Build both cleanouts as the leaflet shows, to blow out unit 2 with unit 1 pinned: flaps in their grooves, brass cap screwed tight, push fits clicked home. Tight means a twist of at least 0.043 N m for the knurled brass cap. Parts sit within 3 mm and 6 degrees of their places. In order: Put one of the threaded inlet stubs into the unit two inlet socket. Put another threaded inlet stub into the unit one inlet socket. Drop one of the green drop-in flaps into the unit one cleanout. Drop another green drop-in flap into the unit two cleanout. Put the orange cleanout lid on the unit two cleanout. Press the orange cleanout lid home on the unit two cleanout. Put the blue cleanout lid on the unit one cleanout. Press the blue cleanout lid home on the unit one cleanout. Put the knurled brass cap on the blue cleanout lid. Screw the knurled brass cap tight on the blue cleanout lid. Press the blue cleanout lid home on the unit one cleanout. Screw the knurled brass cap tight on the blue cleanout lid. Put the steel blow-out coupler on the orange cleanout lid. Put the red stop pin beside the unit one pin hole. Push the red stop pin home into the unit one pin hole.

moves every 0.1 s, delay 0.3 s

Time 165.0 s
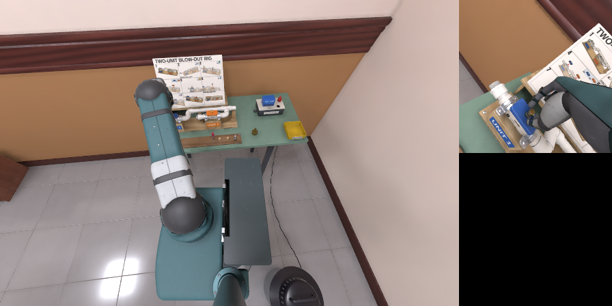C558 R406686440500600500466500594005t507531625i524559625m507544567e443580349 E410558

Rt510507500i495493498
Rt510506499m500500501
Ri498494497
hold
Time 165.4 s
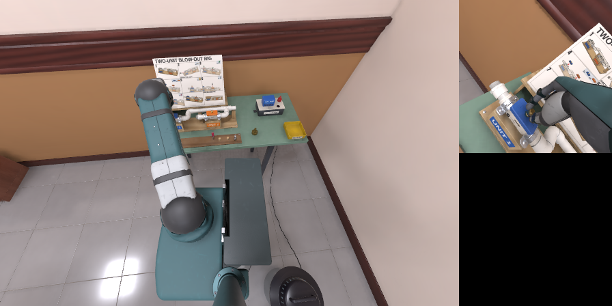C558 R406686440500600500466500594000t505538624i524552625m507544569e443580349 E410558

Rt510508498i498493497
Rt510509497i497493496
hold
Rt511509497i498492496
Rt511510497
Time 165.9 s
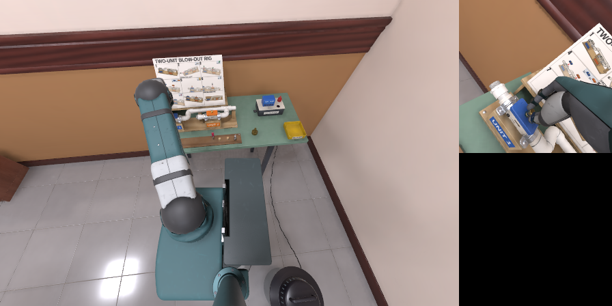C558 R406686440500600500466500594000t507537625i522553625m507544570e443580348 E410558

Rt505498500i499503500
Rt504496500i500505500
Rt503495500i500506500
Rt499498500i502503500
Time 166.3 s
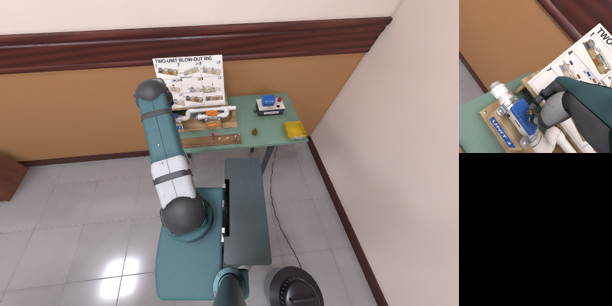C558 R406686440500600500466500594000t508535624i519554624m507544570e443580348 E410558

Rt495500500i505500500
Rt492504500i507497500
Rt493505500i507495500
Rt497506500i503494500
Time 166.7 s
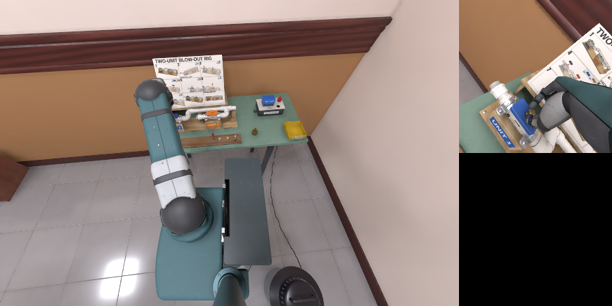C558 R406686440500600500466500594006t511531624i519560624m507544570e443580349 E410558

Rt504508500i498492499
Rt509511499i494489497
Rt510510499i495490497
Rt510506499i497494498
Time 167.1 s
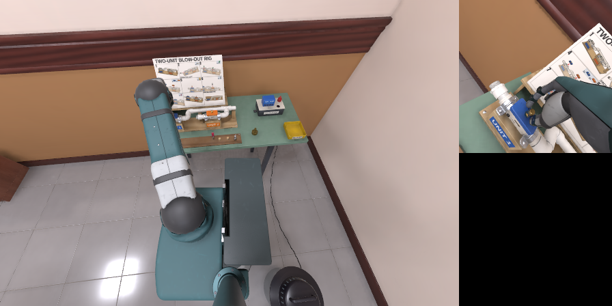C558 R406686440500600500466500594000t503535624i528555625m507544570e443580349 E410558

Ri497494498
hold
Ri497494497
Rt509508498
hold
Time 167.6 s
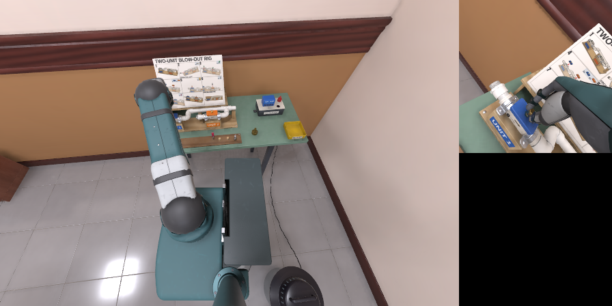C558 R406686440500600500466500594000t507537625i523552625m507544570e443580349 E410558

Ri498493497
Rt510508498
hold
Rt500498500i501503500
Rt498496500i503505500
hold
Rt498499500i504502500
Rt497502500i504499500
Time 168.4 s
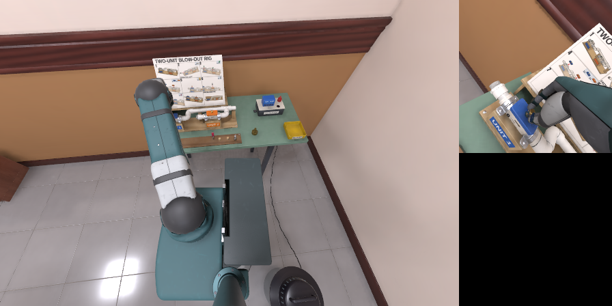C558 R406686440500600500466500594000t508535624i521554625m507544570e443580349 E410558

Rt497503500i504497500
Rt498504500i501496500
Rt502506500i498494499
Rt508509499i495491497
